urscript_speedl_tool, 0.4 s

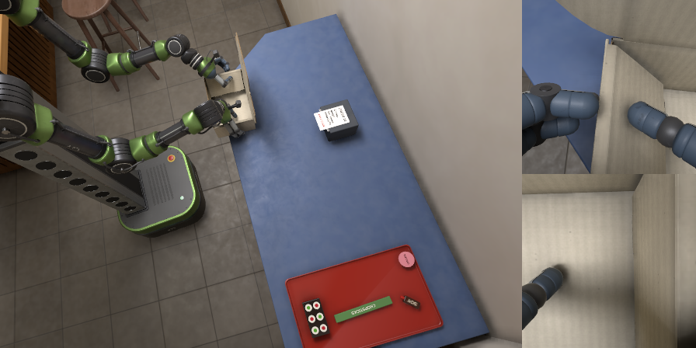R -197 1116 628, 35 93 4, 27 -6 -96, 73, tips 0 -44 144, 12 46 146, -12 46 147. L -219 1072 835, 71 68 19, 24 1 -97, 25, tips 0 21 129, 12 -15 118, -12 -27 129. Base. Camera 1137, -8 93 34, 100 9 0

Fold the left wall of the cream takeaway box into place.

speedl(in_tool([0.000, 0.000, 0.000, 0.00, 0.00, 0.00]), a=5) # right
rq_move(103) # right
set_thumb([0.000, 0.000, 0.000]) # right
set_index([0.000, 0.000, 0.000]) # right
set_middle([0.000, 0.000, 0.000]) # right
speedl(in_tool([-0.008, -0.008, 0.004, -0.04, -0.03, 0.01]), a=5) # left
rq_move(153) # left
set_thumb([0.000, 0.037, 0.001]) # left
set_index([0.000, -0.031, 0.026]) # left
set_middle([0.000, -0.008, 0.005]) # left
set_base([0.000, 0.000, 0.000])
